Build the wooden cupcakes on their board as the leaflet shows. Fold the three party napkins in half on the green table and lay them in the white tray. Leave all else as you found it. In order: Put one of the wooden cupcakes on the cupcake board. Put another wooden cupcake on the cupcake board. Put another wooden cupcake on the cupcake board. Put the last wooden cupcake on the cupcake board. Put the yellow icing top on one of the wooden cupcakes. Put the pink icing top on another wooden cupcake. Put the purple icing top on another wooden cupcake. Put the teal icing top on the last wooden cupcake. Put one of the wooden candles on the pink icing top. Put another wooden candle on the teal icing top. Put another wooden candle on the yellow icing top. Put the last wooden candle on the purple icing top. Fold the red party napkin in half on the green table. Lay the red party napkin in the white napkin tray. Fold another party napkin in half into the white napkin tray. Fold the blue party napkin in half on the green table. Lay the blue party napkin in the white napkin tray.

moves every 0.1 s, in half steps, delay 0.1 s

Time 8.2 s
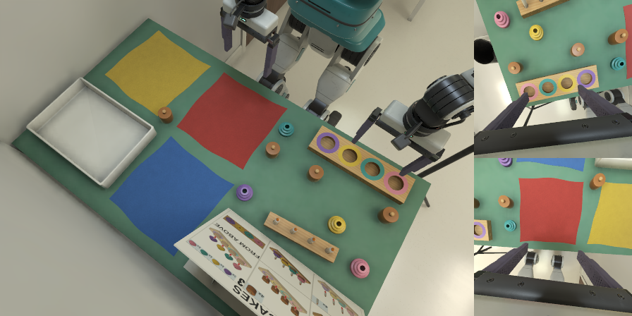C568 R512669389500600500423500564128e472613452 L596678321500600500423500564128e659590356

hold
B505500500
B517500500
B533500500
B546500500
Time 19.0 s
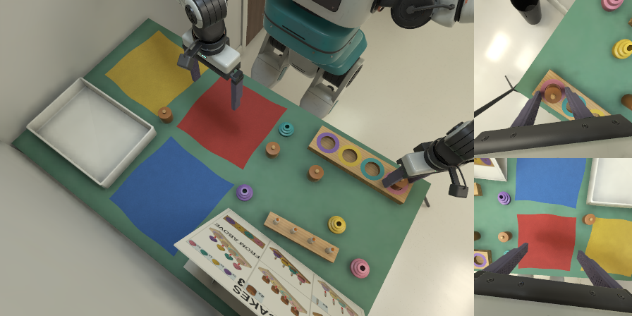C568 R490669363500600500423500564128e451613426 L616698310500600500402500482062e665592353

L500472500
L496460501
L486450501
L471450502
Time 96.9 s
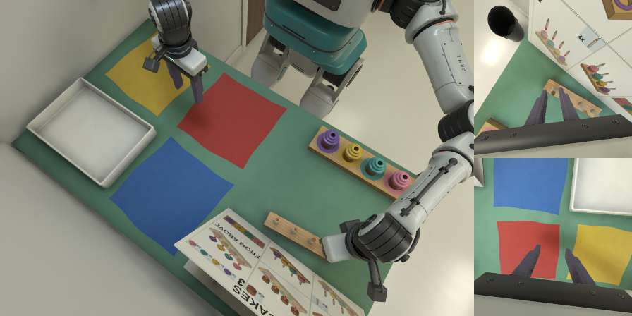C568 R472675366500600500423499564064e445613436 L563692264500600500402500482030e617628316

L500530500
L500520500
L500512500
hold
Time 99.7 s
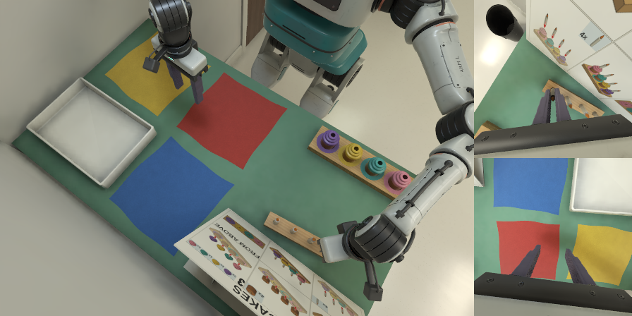C568 R472675366500600500423499564064e445613436 L563693264500600500402500482011e617629316

L515444513e522474503
L530444525
L545452538
L555462548
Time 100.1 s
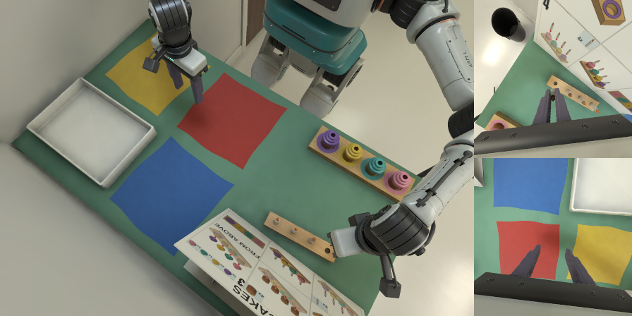C568 R472675366500600500423500564064e445613436 L566681267500600500402500482011e622625317

L562474553
L564482556
L566490558
L564494556
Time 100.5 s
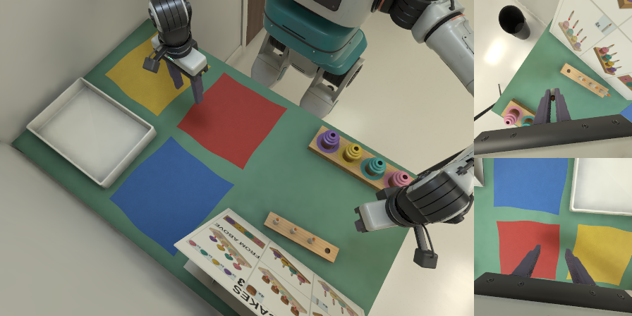C568 R472675366500600500423500564064e445613436 L579675278500600499402500482011e638624322

L564496556503500500500
L567498557
L566498558
L564500556
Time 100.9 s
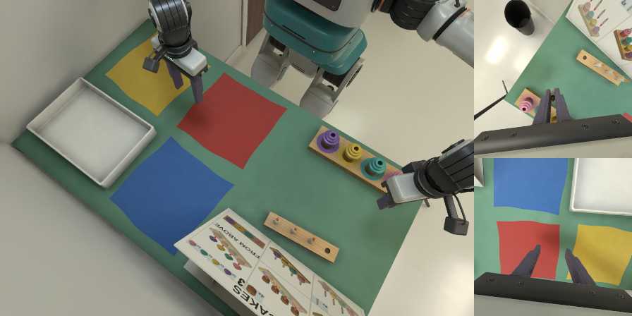C568 R472675366500600500423500564064e445613436 L594674291500600499402500482011e655623332

L562504553
L558506551
L550506545e543498552
L542508538e533502545
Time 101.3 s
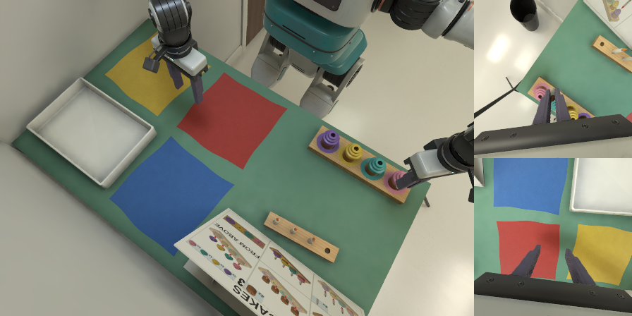C568 R472675366500600500423500564064e445613436 L607674302500600500402500482011e668622345

L532510528e525500539
L526512520e518498529
L518510514e512504519
L508508507e506502511
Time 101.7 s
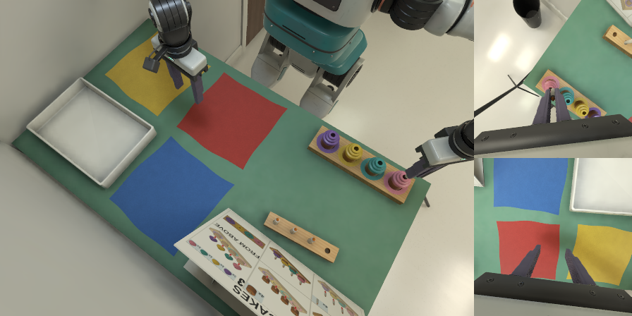C568 R472675366500600500423500564064e445614436 L614676309500600500402500482011e674622354

L502504503
hold
hold
hold
L500504497
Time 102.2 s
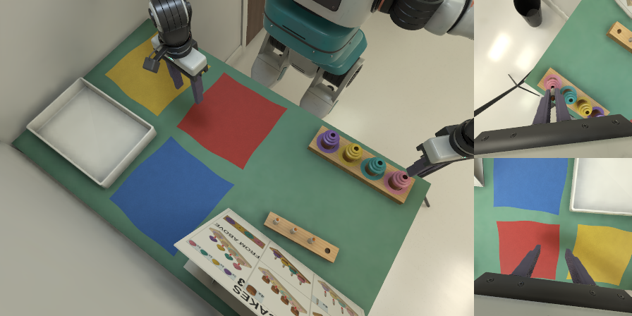C568 R472675366500600500423499564064e445614436 L616677310500600500402500482011e675622356

L502508499
L502508499
L500508500
L500508500
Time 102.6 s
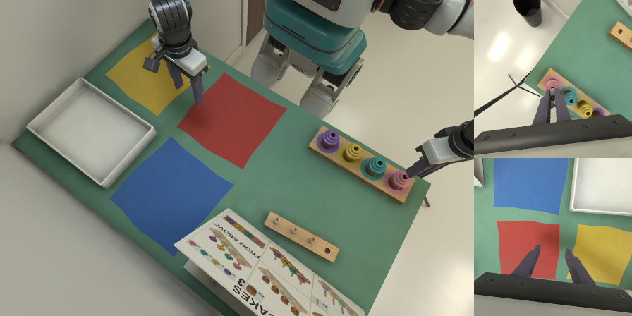C568 R472675366500600500423499564064e445614436 L616678310500600500402500482011e675622356

L500508500
L500508500
L500508500
L500508500
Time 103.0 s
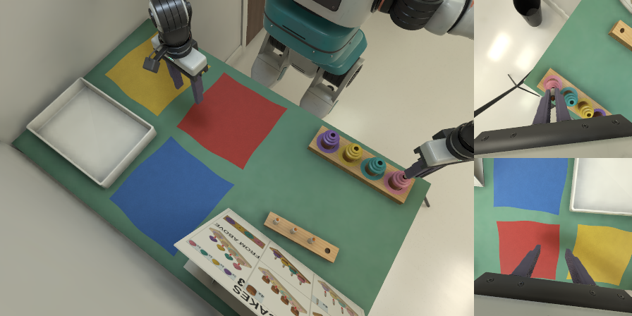C568 R472675366500600500423499564064e445614436 L616680310500600500402500482011e675622356

L500508500
L500508500
L500508500
L500510500
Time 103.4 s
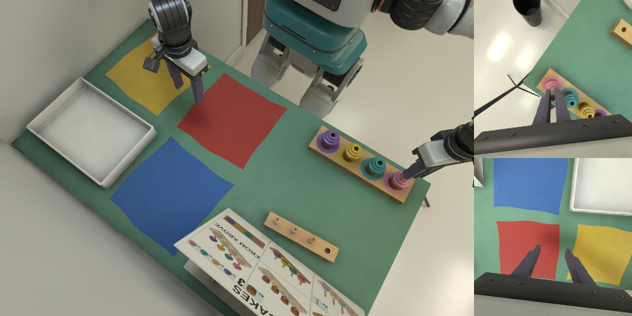C568 R472675366500600500423500564064e445613436 L616682310500600500402500482011e675622356

L500500500
hold
hold
hold
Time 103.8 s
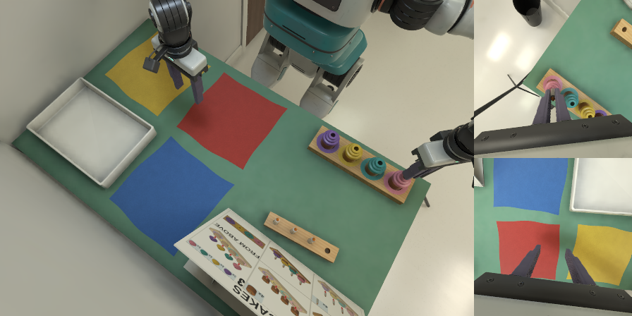C568 R472675366500600500423499564064e445614436 L616682310500600500402500482011e675622356

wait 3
L501500502
L501502502
L501504502
L500506500
L500506500
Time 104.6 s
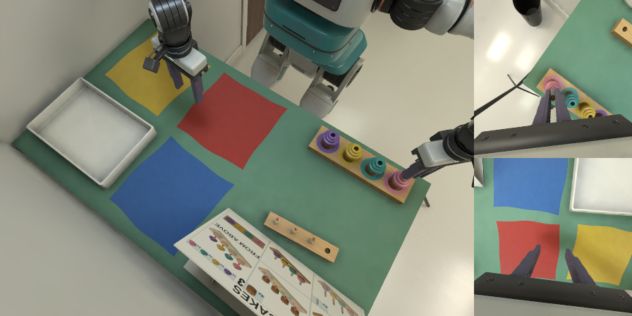C568 R472675366500600500423499564064e445614436 L616683310500600500402500482011e675621357

L500508500
L500510500
L500510500
L500510500
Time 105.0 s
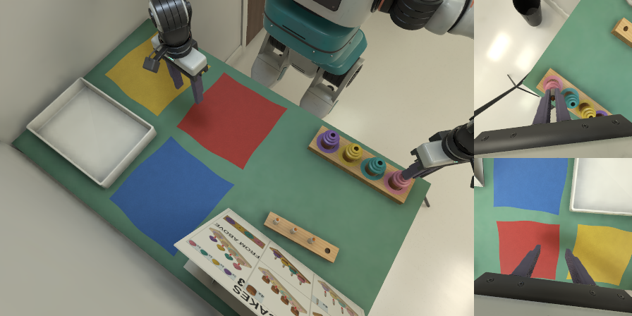C568 R472675366500600500423500564064e445614436 L616683310500600500402500482011e675621357

L500510500
L500510500
L500508500
L500508500
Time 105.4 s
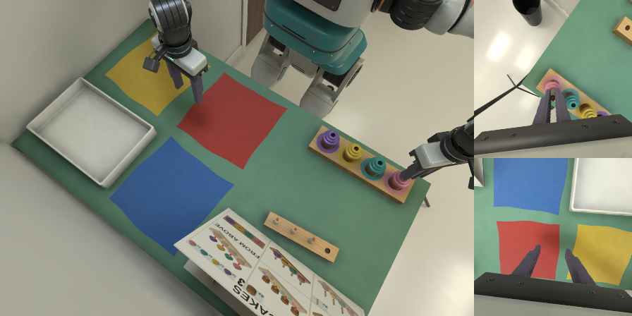C568 R472675366500600500423500564064e445614436 L616685310500600500402500482011e675621357

hold
hold
L500500500
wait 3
L500500500500500500519
hold
hold
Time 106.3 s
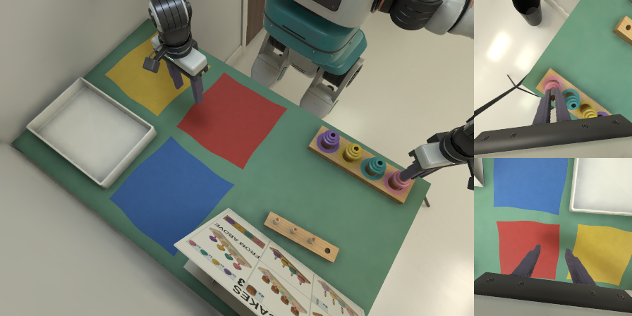C568 R472675366500600500423499564064e445614436 L616685310500600500402500482011e675621357

hold
hold
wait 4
L500496500
L500484500
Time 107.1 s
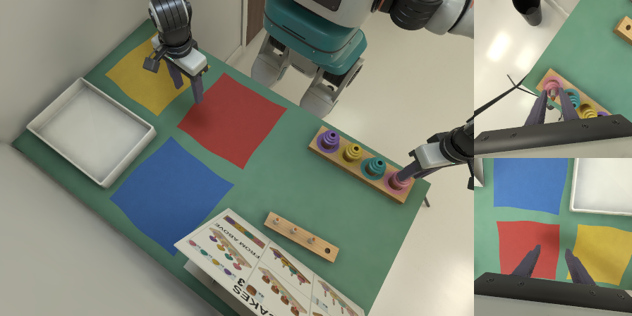C568 R472675366500600500423499564064e445614436 L616685310500600500402500482030e675621357

L500472500
L498462501
L497454500
L485452491
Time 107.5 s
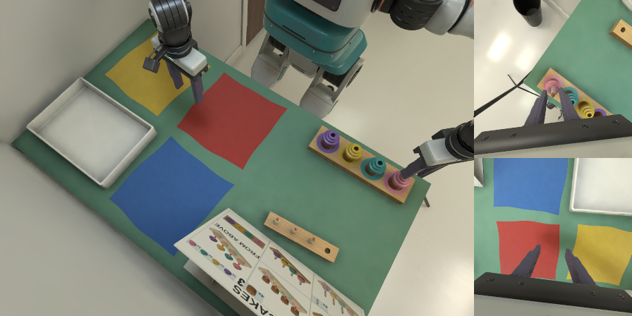C568 R472675366500600500423499564064e445614436 L616681310500600500402500482030e675621357

L470456481499500498500
L450476468
L432496459
L425506452
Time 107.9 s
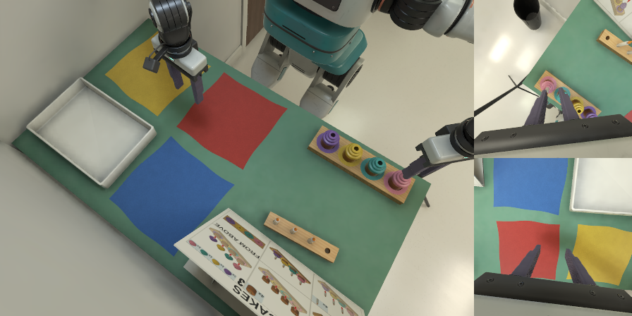C568 R472675366500600500423499564064e445614436 L612671307500600499402500482030e670622348

L423510451
L423512453
L423512453
L423512453e433502450
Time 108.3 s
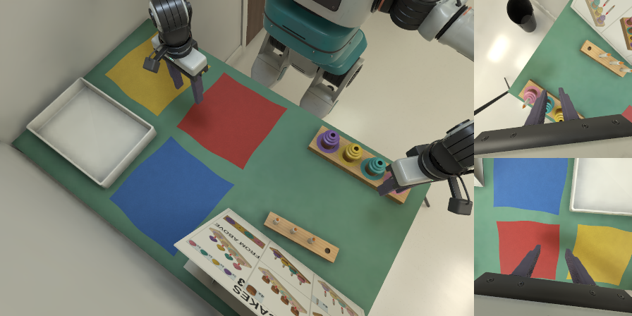C568 R472675366499600500423499564064e445613436 L593673296501600500402501482030e655623333

L425512452e433500456
L423512451e426504461
L425514452e425504465
L425516452
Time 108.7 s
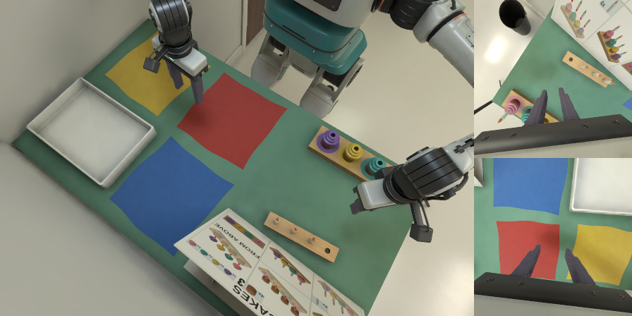C568 R472675366499600500423499564064e445614436 L576675285501600500402501482030e639624322

L425518452
L426522454
L431528457
L450542468
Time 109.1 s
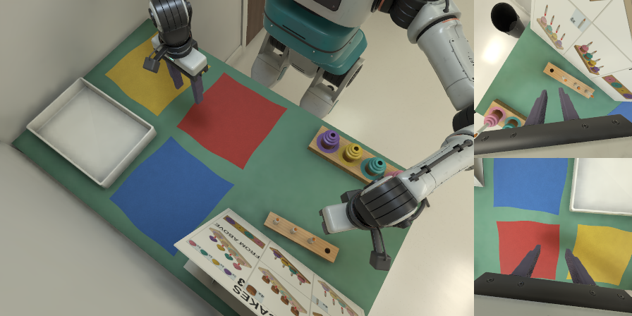C568 R472675366499600500423499564064e445613436 L560679275501600500402501482030e620625317

L471556479
L490558490
L499552496498502501500
L502542499
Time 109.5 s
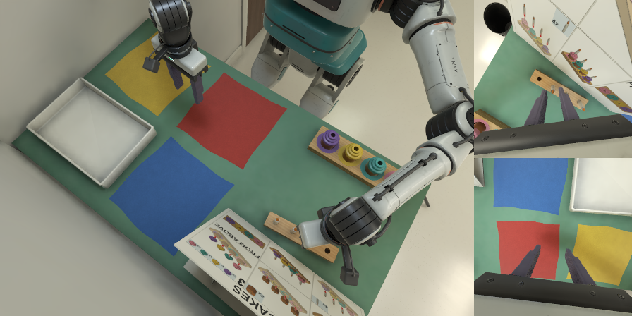C568 R472675366500600500423499564064e445613436 L552690270501600500402501482030e611629316

L500532500498500501500
L500520500
L500512500
L500506500
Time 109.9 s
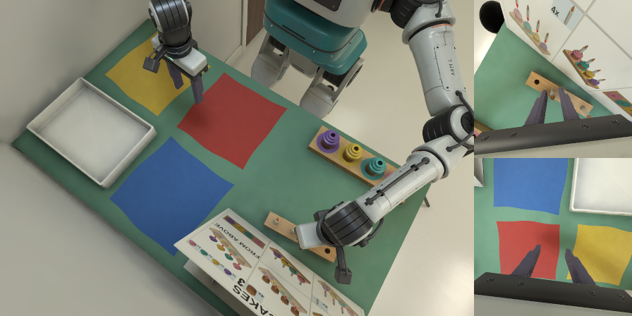C568 R472675366500600500423499564064e445613436 L552697270500600499402500483030e612632316

hold
hold
L500500500500500500495
hold
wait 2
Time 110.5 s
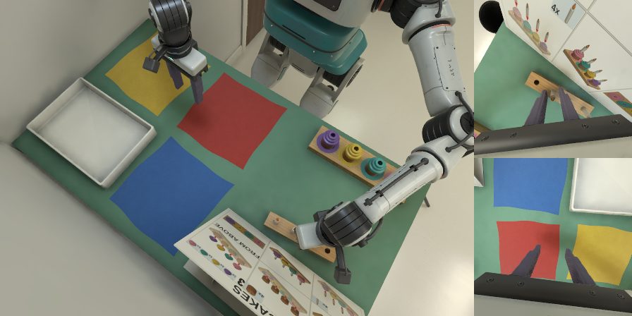C568 R472675366500600500423499564064e445613436 L552698270500600499402500483030e612633316

L500500500500500500495
hold
L500500500500500500495
hold
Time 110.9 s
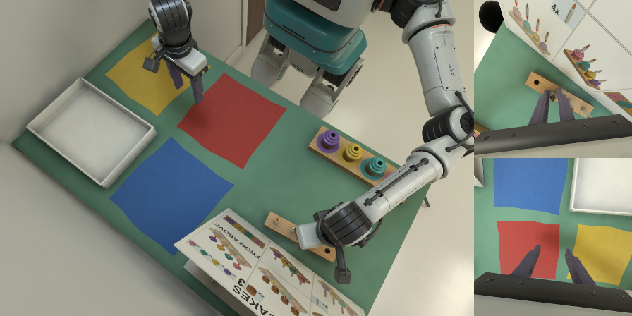C568 R472675366500600500423499564064e445613436 L552698270500600499402500483020e612633316

L500500500500500500495
hold
L500500500500500500497
hold
hold
L500500500500500500497
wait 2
L500494500e502488499
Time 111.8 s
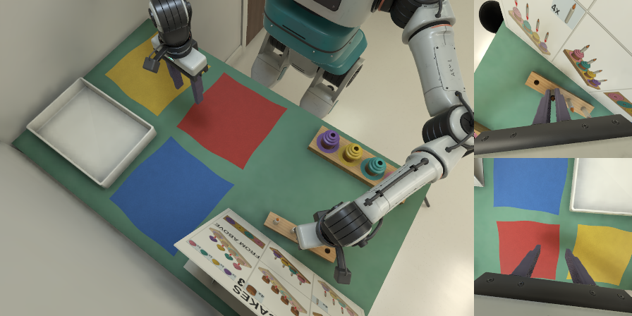C568 R472675366500600500423499564064e445613436 L552698270500600499402500483011e612633316

L500488500e502488499
L500478500
L500470500
L500458500
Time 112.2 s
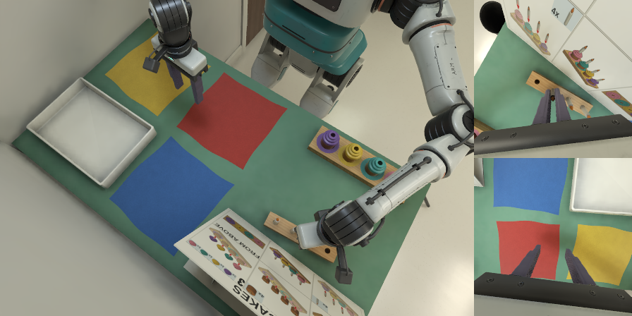C568 R472675366500600500423499564064e445614436 L552696270500600499402500483011e612631316

L502448503
L514444515
L528446529
L543454542
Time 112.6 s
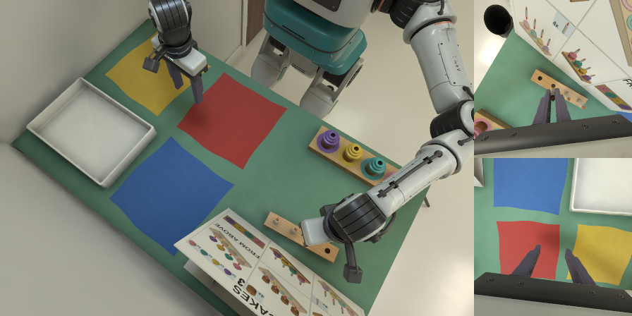C568 R472675366500600500423500564064e445614436 L553685272500600499402500483011e614627316

L552464551
L557476557
L558484561e576492522
L561490562e574490526
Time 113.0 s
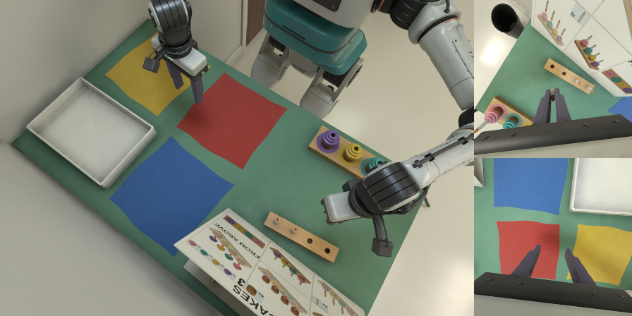C568 R472675366500600500423500564064e445614436 L564677282500600498402500483011e628626318

L561492562
L561496562
L561498562
L561500562
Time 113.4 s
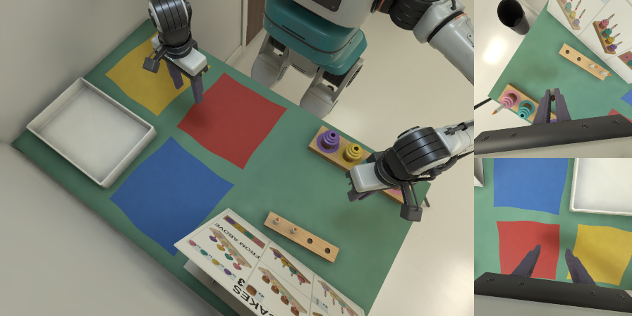C568 R472675366500600500423500564064e445614436 L577675295500600498402500483011e645624325

L559502563
L557504560504498499500
L553506555
L547506547503500500500
